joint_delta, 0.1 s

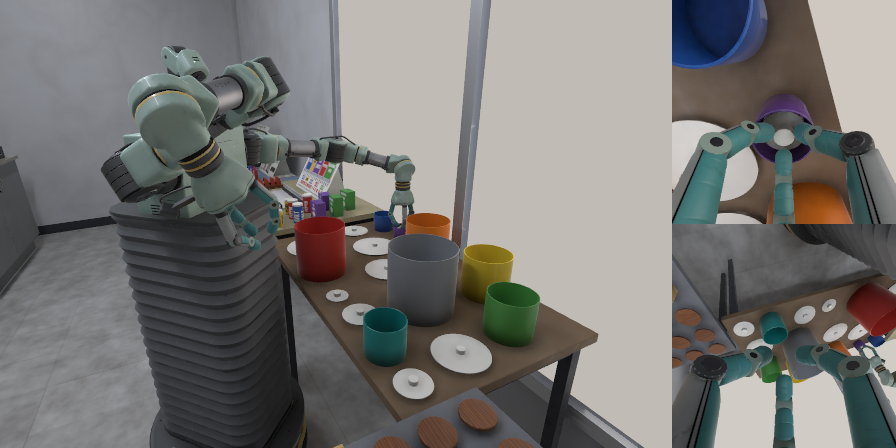R joints 121 -15 99 109 19 140 -57, 429 -310 364, 17 47 -87, -14 88 45, 28, tips 0 -22 146, 19 11 147, -19 11 147. L joints 77 62 -93 51 -110 87 17, 497 607 62, 1 -1 -100, 59 81 0, 23, tips 0 20 146, 17 -10 146, -17 -10 146. Torso joints 358. Base. Camera 772 -801 589, -35 87 -34, 93 36 -3

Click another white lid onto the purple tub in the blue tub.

R500500500500500500500501i500500500m500500500 L556528487568466553517502t500500500i502499501m499500500 B500500500
